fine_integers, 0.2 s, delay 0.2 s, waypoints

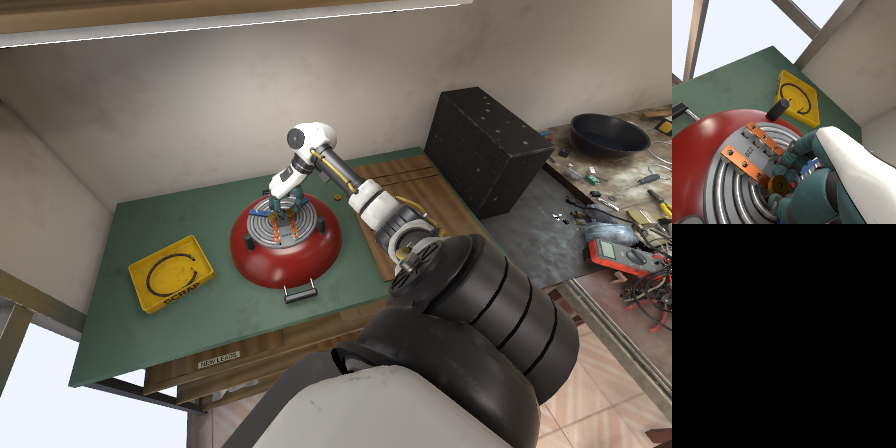R 471 -389 143, -1 0 -100, 48 88 -1, 17, tips 14 30 124, 24 62 125, 6 62 125, -10 40 61, -21 40 55. Base. Head -51 51. Camera 40 -65 732, 40 -49 -78, -78 -63 0
47073,-38918,14296,-7803,-30324,121,1696,1405,3027,12416,2385,6234,12519,629,6212,12451,-966,3969,6123,-2069,3952,5507,0,0,0,-8902,8883

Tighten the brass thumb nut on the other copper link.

47042,-38884,14303,-19056,-24905,-12,308,1701,4439,12010,2272,5558,12332,609,5803,12293,-966,4018,5825,-2097,4006,5240,9,-20,2,-8898,8883
